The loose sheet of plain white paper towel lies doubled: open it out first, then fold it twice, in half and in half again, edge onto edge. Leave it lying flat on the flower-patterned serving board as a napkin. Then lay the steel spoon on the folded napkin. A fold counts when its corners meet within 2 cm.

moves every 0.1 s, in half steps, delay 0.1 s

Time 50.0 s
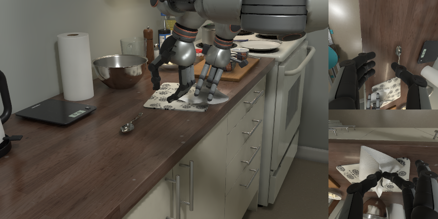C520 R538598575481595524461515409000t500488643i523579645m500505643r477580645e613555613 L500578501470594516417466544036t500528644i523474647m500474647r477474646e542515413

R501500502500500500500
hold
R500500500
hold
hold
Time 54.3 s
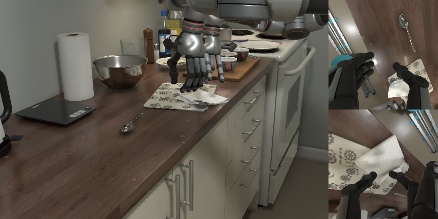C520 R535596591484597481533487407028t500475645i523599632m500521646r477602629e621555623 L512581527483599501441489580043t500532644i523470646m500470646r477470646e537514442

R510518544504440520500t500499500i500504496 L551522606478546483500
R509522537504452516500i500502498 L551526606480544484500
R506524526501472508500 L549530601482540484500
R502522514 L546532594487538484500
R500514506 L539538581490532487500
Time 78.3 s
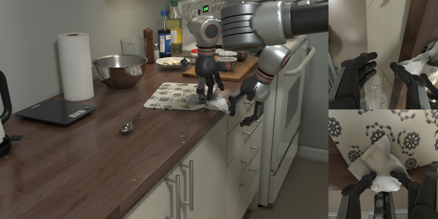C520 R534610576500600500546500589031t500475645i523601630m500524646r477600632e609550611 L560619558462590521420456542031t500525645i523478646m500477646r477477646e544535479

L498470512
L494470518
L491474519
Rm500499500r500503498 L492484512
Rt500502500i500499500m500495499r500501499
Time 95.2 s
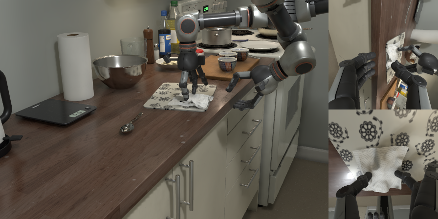C520 R521608584505600498544500590053t500464645i523601631m500535646r477600631e600542598 L555602555428559537448419527036t500528645i523474646m500474647r477474646e556503500

R502516499 L503510501t500506500i500494500m500494500r500494500
L506526504500502500500t500507500i500493500m500493500r500493500e499530507
R504502494498500496500 L509536507e488550498
R515502483496500491500 L509540507m500497500e488556496
R521502474495502489500m500500501 L504532505
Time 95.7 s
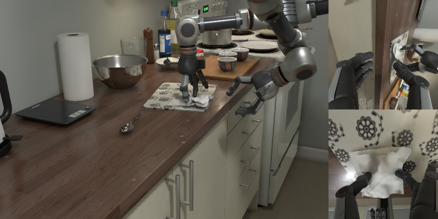C520 R522610583506600497544500590054t500463645i523601631m500535646r477600631e600543597 L557607557429559538448419528048t500533645i523468647m500468647r477468647e555509500

R527502471493502488500
R527502471492502486500t500499501m500500501 L503502501
R527502471492504486500
R526504469493504488500
R525504472493502488500
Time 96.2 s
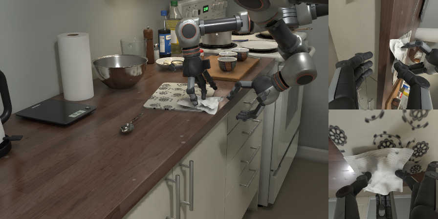C520 R529610575517598491546500589055t500463645i523601631m500536647r477600631e600545596 L557610557429559538448419528049t500534645i523467647m500467647r477467647e555514501

R519504479494500490500
R511504489t500500499
hold
hold
hold
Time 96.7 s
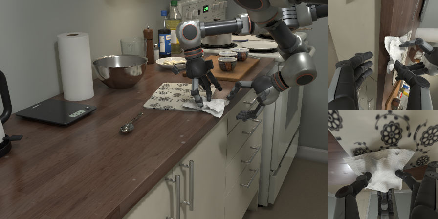C520 R532610571523597488546500589055t500463645i523601631m500536647r477600631e600546595 L557610557429559538448419528049t500534645i523467647m500467647r477467647e555514501

hold
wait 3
L482500510
L467500518
L458500524
L457500527e498494496
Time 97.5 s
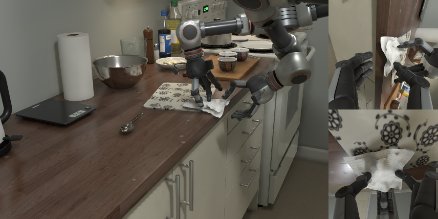C520 R532610571523597488546500589055t500463644i523601631m500535647r477600631e600546595 L553610559429559538448419528049t500534645i523467647m500467647r477467647e554513500

L460500523
L467498520500500500500t500498500i500502500m500502500r500502500
L481492512t500497500
L493488503t500498500
L501486497501500502500
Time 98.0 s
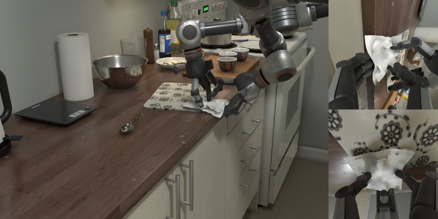C520 R532610571523597488546500589055t500463644i523601631m500535647r477600631e600546595 L545609564429559538448419528047t500533645i523469647m500468647r477468647e553512498

L504484498502500504500t500497500i500502500m500502500r500502500
L504484498502500506500t500496500i500505500m500505500r500505500
L502482499505500507500t500496500m500505500
L500482500506500510500t500496500i500505500m500505500r500505500
L496480502507500512500t500496500i500505500m500505500r500505500
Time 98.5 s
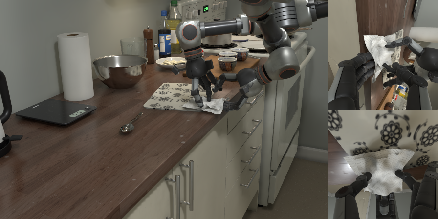C520 R532610571523597488546500589055t500463644i523601631m500535647r477600631e600546595 L545604564426554539452416525039t500529645i523473647m500473647r477473647e553510498

L493480505505498513500t500496500i500505500m500505500r500505500e510492513
L492482506505500513500t500496500i500505500m500505500r500505500e510496513
L488486507506500510500t500496500i500505500m500505500r500505500e505496507
L484486509506500508500t500496500e504496505
Rm500501500 L480488510504500509500t500499500i500501500m500501500r500501500
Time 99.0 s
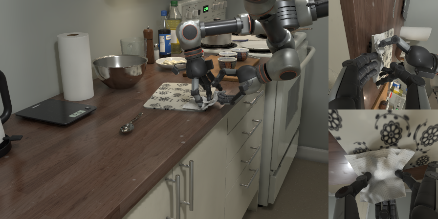C520 R532610571523597488546500589055t500463644i523601631m500535647r477600631e600546595 L543599565421544542461410520027t500524645i523480647m500480647r477480647e555509500

L480490510503500507500t500497500i500501500m500502500r500501500
L480492510502500506500t500499500m500501500
L482494508502500506500r500501500
L487498505t500498500i500502500m500502500r500502500
L492498506t500499500i500501500m500501500r500501500
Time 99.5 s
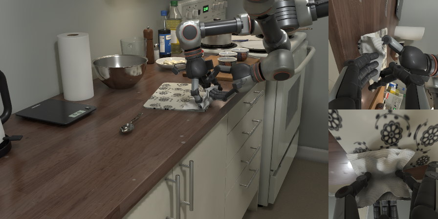C520 R532610571523597488546500589055t500463644i523601631m500536646r477600631e600546595 L538597568418538543467407518023t500522645i523481646m500482647r477481647e556508501

L494500502t500497500i500501500m500502500r500501500
Lt500499500i500499500m500498500r500499500
Lm500498500
Rm500500501
R498502501500502500500 L498500501
R496494502 L497500503
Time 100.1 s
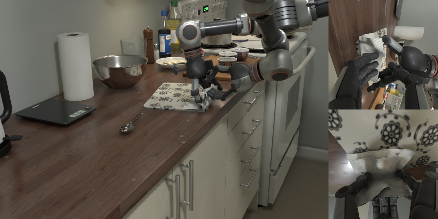C520 R532610571523597488546500589055t500463644i523601631m500536646r477600631e600546595 L537597568418538543467407518021t500520645i523481647m500481647r477481647e556509501

R495486504 L497500503
R488470507 L497500503
R482456510502500504500m500500499 L495500504
R478440514502500506500 L493500503501498497500
R477428518503500507500 L493500503500500496500
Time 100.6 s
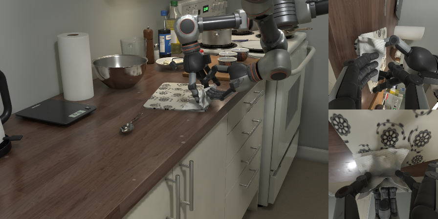C520 R530604573522597488547500588055t500463644i523601631m500536647r477600631e599542594 L536597569418538543467407518021t500520645i523481647m500481647r477481647e555509501

R480418519506500510500e498464516 L491502504498500494500
R488412522507500512500 L490502506495500493500t500502500i500499500m500499500r500499500
R501412532507500512500 L490502506494500490500
R512418545506500510500 L488500507493500488500t500503500i500498500m500498500r500498500e496484491
R528434557505500511500 L486500508492500486500i500498500r500498500
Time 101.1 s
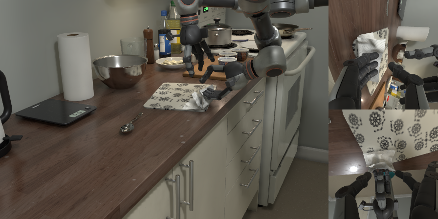C520 R526582579512599494547500588055t500463644i523601631m500536646r477600631e599532601 L534597570420544542461410520023t500521645i523481647m500480647r477480647e554508499

R541450572505500513500 L486500508491500484500t500503500i500497500m500497500r500497500
R552474582506500510500 L486500508492500482500
R555494583506500508500 L484502509490500480500t500503500i500497500m500497500r500497500
R551510576502500506500 L482502508489500479500t500503500i500497500m500497500r500497500
R546516568501500502500 L482502508489502479500i500497500r500497500
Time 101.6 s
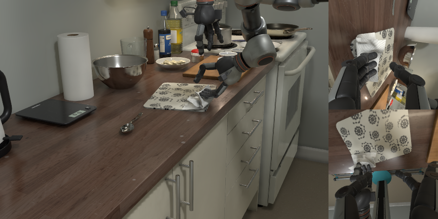C520 R537571598501600500547500588055t500463644i523601631m500536646r477600631e613530624 L530598572428559537448419527030t500525645i523477647m500477647r477477647e552505495

R532518551 L485504506492502482500t500502500m500498500
R521518535 L487502505495500487500e498496494
R509510516 L493502503497500493500i500499500
hold
R500500500
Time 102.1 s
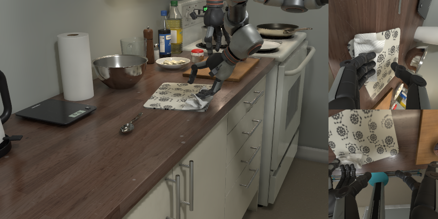C520 R545575611500600500547500588055t500463644i523601631m500536646r477600631e623533633 L526599574437571533437429533035t500527645i523474647m500474647r477474647e551504492

hold
L498500501499500498500
L493506505493500488500
L486512508486500478500
L480514510484500472500
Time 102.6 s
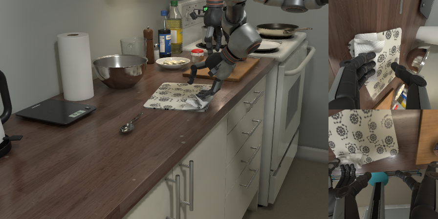C520 R545575611500600500547500588055t500463644i523601631m500536646r477600631e623533633 L526599574440574531435432534035t500527645i523474647m500474647r477474647e550505492

L478516509486500471500
L482516508489502474500
L486516508491502478500
L490514506492500486500
L493512503494500492500
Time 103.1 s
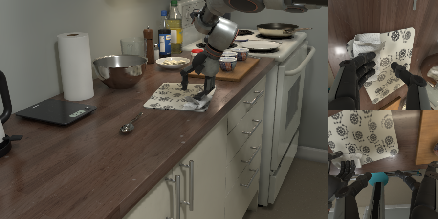C520 R545575611500600500547500588055t500463644i523601631m500536646r477600631e623533633 L522604576460589521421455541035t500527645i523474647m500474647r477474647e548515490

L497510503
L496506502
hold
hold
hold
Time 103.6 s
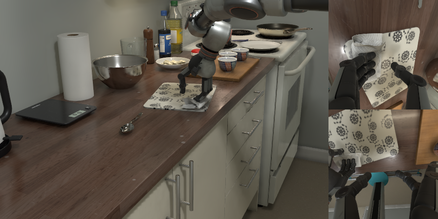C520 R545575611500600500547500588055t500463644i523601631m500536646r477600631e623533633 L521606577464591519419459543035t500527645i523474647m500474647r477474647e548518491

hold
L499502503
L497504503500498500500
L494506502
L494504502500496500500
L494502502
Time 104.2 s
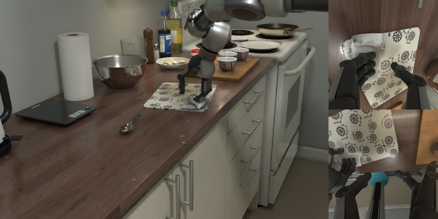C520 R545575611500600500547500588055t500463644i523601631m500536646r477600631e623533633 L520607578464591518419459542035t500527645i523474647m500474647r477474647e549519492

L494502502500496500500
L494502502500496500500
L496500502500496500500
hold
hold
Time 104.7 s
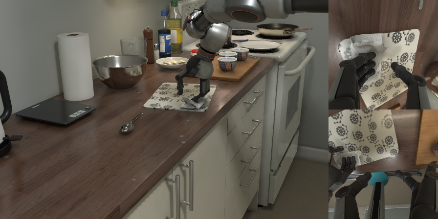C520 R545575611500600500547500588055t500463644i523601631m500536646r477600631e623533633 L519607578463591517417459539035t500527645i523474647m500474647r477474647e549520493

L491500515500494500500
L482500529500488500500
L479500537500486500500
L479500539500486500500
L480500535501486502500
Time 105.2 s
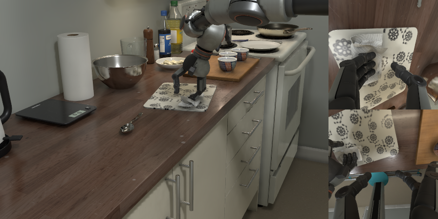C520 R545575611500600500547500588055t500463644i523601631m500536646r477600631e623533633 L515607583462592514414460533035t500527645i523474647m500474647r477474647e553524499

L482496529501488502500
L490478517501492502500
L496460506
L495450489500500500500
L492452471
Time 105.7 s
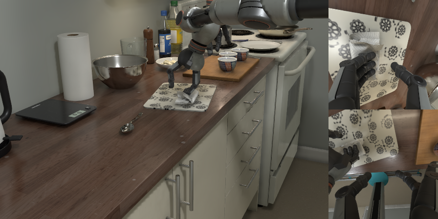C520 R545575611500600500547500588055t500463644i523601631m500536646r477600631e623533633 L512602589461591511412459525035t500527645i523474647m500474647r477474647e560526507

L481458445500500496500
L473464420500500494500
L468466407497500493500
L469466407497500493500
L475472424498500494500
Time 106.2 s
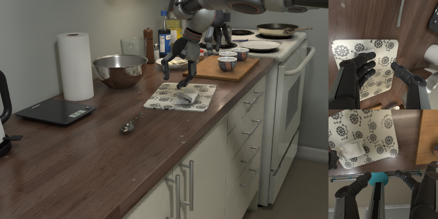C520 R545575611500600500547500588055t500463644i523601631m500536646r477600631e623533633 L506591573464593510411462525035t500527645i523474647m500474647r477474647e548514490

L482480447498500494500
L491490473
Le500492494
L499500498
hold
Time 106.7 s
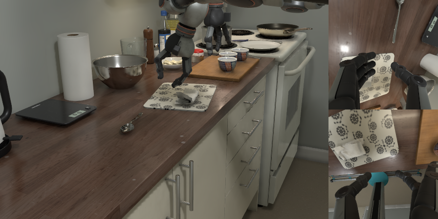C520 R545575611500600500547500588055t500463644i523601631m500536646r477600631e623533633 L503587561467594509410466526035t500527645i523474647m500474647r477474647e543509478

R499500498500502500500t500502500i500502498m500497500r500502498 L500500500502498499500t500503500i500497500m500497500r500497500
R493506494500512500500t500508500m500492500 L503500501503488497500t500509500i500492500m500492500r500491500
R488512492498524501500t500511500m500488500e492512490 L505498502506478493500t500514500i500487500m500486500r500486500
R483516490496534502500t500511500m500488500r500503497e488518486 L508500508509468490500t500518500i500483500m500483500r500483500
R479520487496540502500t500511500m500489500 L510504509510462487500t500519500i500481500m500481500r500482500
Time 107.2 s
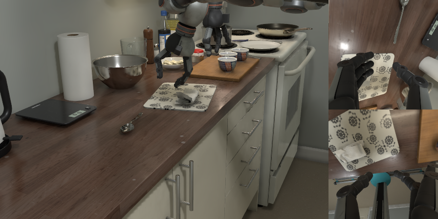C520 R543576610500600499555501584044t500468645i523600632m500530646r477599632e622534632 L503586561469595509407468517048t500533645i523468647m500468647r477467647e543509479

R476522484497546499500t500502500i500502498m500497500r500503497 L513508510509456485500t500517500i500483500m500483500r500484500
R475524482497550499500t500503500i500499500m500496499r500500499 L512508508509452485500t500512500
R475528482496552500500t500503500i500503497m500498500r500504497 L513510510509448485500
R473530481496554500500t500502500i500503497m500497500 L513512510509446485500
R473528481496556500500t500502499i500503498m500496499r500503498 L514512512507446486500
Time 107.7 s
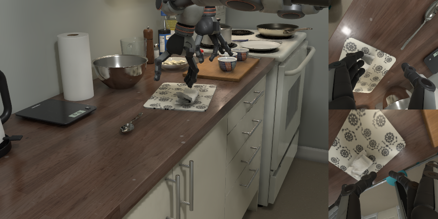C520 R537582605499600496585503552026t500476645i523597634m500520646r477597634e617538626 L506588563478597506406480474090t500554645i523447647m500446647r477447647e545513483

R473530481496556500500t500500501i500505496m500501500r500504497 L513512510506444484500
R473532481495554498500t500503500i500503497m500497499r500501499 L515514509505444485500
R475532482495552498500t500501501i500503497m500501501r500502498 L515514509503444486500
R476530484497546497500t500501500m500498500 L510514509504446488500
R479530485497542497500t500502499i500501499m500496499r500499500 L512516508502448488500
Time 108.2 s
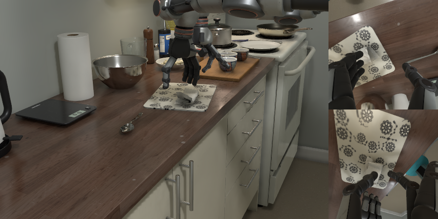C520 R530591600498600492600502503021t500479645i523599632m500518646r477600632e612542619 L510592566490599503431495428091t500555645i523446647m500446647r477447647e547518489

R481530486497536499500t500501500i500504496m500501501r500503497 L509516507500454489500
R487528490497528499500m500502501 L509516507500458489500
R491524495498516501500i500504496r500506494 L507514506499464492500
R494522496500506500500r500504496 L506512504498472494500
R495526498r500504496 L503512503499484498500
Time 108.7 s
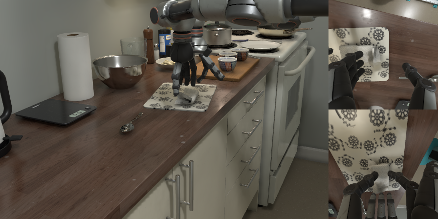C520 R525598597497599490596500473021t500479645i523599633m500518647r477599632e609545614 L513596568499600500466500406091t500555645i523446647m500446647r477447647e550523494

R496532500 L501510502
R496530502r500504496 L500506500
R494524502i500504496
R493520505
R493518503
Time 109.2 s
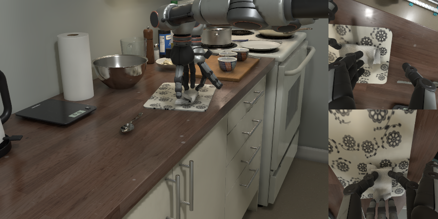C520 R524606597498599490596499473021t500479645i523598633m500518647r477599633e608547611 L514598568500600500473500404091t500555645i523446647m500446647r477447647e551525495

R494514502r500504496
R496512502i500504496
R498508501
hold
Rr500504496
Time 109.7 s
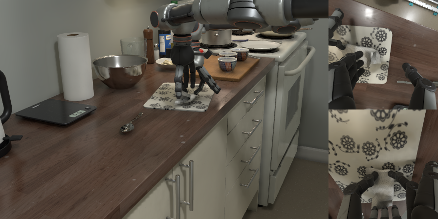C520 R523610598498599490596500473021t500480645i523598633m500518647r477598633e607547609 L514598568500600500473500404091t500555645i523446647m500446647r477447647e551525495

Ri500504496
L501504502
L501518508
Rr500504496 L503534516
L503540516
Ri500504497r500506494 L502538510
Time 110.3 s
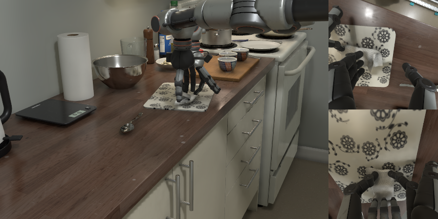C520 R523610598498599490596500473021t500480645i523597634m500518647r477598633e607547609 L514603570500600500473500404091t500555645i523446647m500446647r477447647e553528498

L500530500
L496520491
Ri500504496r500504496 L495512483
L493504479
Ri500504497 L493500477
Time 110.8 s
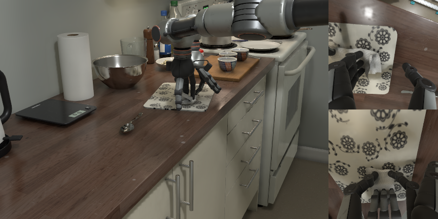C520 R523609598497599490596500473021t500480645i523600632m500518647r477599632e607547609 L514609569500600500473500404091t500555645i523446647m500446647r477447647e554533499

L494500476
L494500476
Ri500501499r500504496 L494498476
L495500478
L493502479
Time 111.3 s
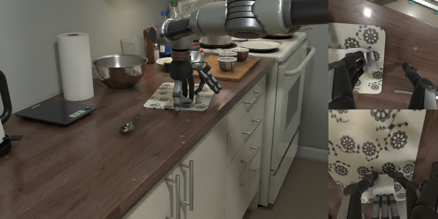C520 R523610598497599490596500473021t500480645i523603629m500518647r477598633e607547609 L512609562500600500473500404092t500555645i523446647m500446647r477446647e549530491

L494502481
Rr500504496 L494502481
L496502480
L493500477
L493498477
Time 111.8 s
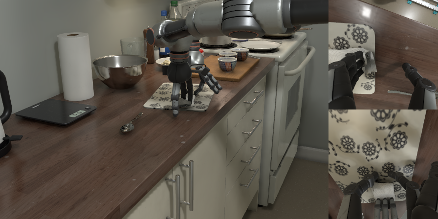C520 R523610598497599490596500473021t500480645i523602629m500518647r477598633e607547609 L510609557500600500473500404092t500555645i523446647m500446647r477446647e546529485

Rr500504496 L493494477
L493478473
L491464469e484466468
L492458471
Rr500504496 L494462474
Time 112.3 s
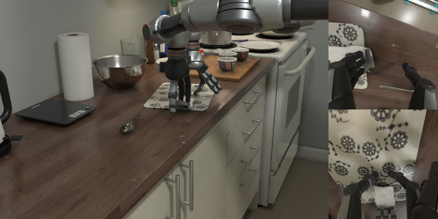C520 R522610598497599490596500473021t500480645i523602629m500518647r477598633e607547609 L508604549500600500473500404092t500555645i523446647m500446647r477446647e542524477

L496476484
hold
L498500501499500498500
hold
Rr500504496
